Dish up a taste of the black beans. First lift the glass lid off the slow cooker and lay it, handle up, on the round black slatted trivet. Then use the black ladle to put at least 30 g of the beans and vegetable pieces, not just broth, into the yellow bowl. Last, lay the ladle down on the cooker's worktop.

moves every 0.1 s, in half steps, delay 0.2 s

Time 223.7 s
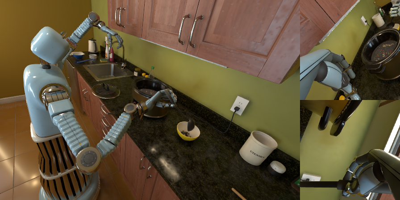C531 R544597415592512463539458582012t516575626i525606627m506600626r489596621l472600606e455626336 L429558547500600500401500511045t516442627i525380627m506379627r489379623l473376606e344565536

R536456497515516530500 L462496532
R537460495515516529500 L466496528
R538462492515516529500 L474496520
R542466490515516530500 L485498511
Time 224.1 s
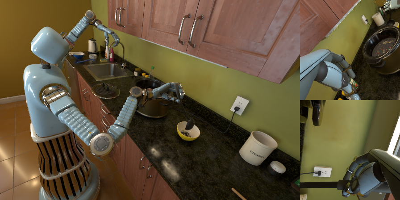C531 R551589415580537454559462571012t516575626i525606627m506599626r489596621l472600606e467613344 L420557555500600500401500511045t516442627i525380627m506379627r489379623l473376606e340564535

R543468488515516529500
R541470484516516528500
R541472478518516527500
R536472473520516526500
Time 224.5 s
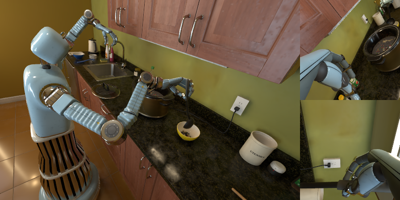C531 R560582412562560449576471558012t516575626i525606627m506599626r489596621l472600606e475604356 L416557558500600500401500511045t516442627i525380627m506379627r489379623l473376606e339564535

R530474469521516523500
R524478465524516520500
R520480461526516519500
R514480457528514518500
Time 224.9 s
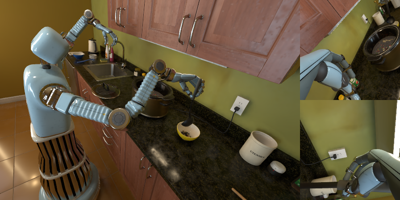C531 R567577407541578453588481544012t517574626i525606627m506599626r489596621l472600606e480596367 L417557558500600500401500511045t516442627i525380627m506379627r489379623l473376606e339564535

R509482455529514516500
R506486454531516515500m500498498r500500501
R504490455529516516500
R500494456529516516500
